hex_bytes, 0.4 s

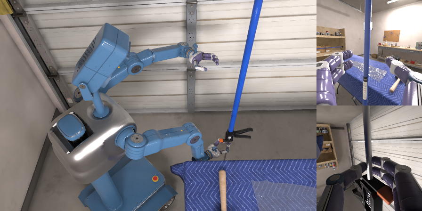R 308 1587 903, 84 10 53, -54 0 84, 6, tips 0 -12 145, 12 11 146, -12 11 146. L 185 1026 1059, 59 -17 -79, -80 1 -60, 65, tips 0 42 146, 12 -40 147, -12 -40 147. Camera 2216, -7 78 62, 100 9 0

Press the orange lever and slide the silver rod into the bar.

81480680980188A800FFF8008008008008008008007EF7FC8008008008008008007BA800800800800800800800800800
